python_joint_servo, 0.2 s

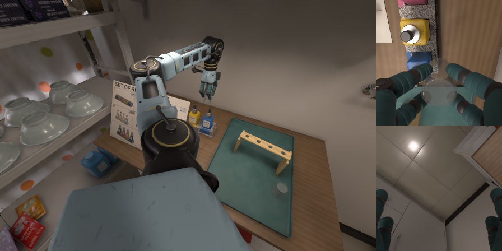R joints 123 31 -108 72 -63 99 128, 536 -188 354, 0 0 -100, 0 100 0, 112, tips 19 -66 131, 19 66 131, -19 66 131, -19 -66 131. L joints 84 102 -79 76 -90 95 22, 303 671 203, 1 0 -100, 66 75 1, 14, tips 19 15 130, 19 -15 131, -19 -17 131, -19 17 130. Torso joints 721. Base. Head 77 45. Camera 71 82 604, 15 69 -70, 98 -22 0
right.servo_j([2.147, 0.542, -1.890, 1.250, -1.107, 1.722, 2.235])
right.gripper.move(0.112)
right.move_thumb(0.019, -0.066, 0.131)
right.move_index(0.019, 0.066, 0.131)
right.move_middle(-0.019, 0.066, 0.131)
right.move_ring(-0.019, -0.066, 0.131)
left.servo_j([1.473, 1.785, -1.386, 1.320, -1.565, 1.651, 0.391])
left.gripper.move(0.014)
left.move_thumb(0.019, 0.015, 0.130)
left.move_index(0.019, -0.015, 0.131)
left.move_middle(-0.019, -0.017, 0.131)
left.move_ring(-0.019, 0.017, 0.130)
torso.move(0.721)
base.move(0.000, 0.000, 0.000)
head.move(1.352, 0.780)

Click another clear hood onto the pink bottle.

left.servo_j([1.505, 1.898, -1.356, 1.298, -1.586, 1.718, 0.256])
left.gripper.move(0.000)
left.move_thumb(0.019, 0.006, 0.127)
left.move_index(0.019, 0.000, 0.124)
left.move_middle(-0.019, -0.001, 0.125)
left.move_ring(-0.019, 0.003, 0.125)
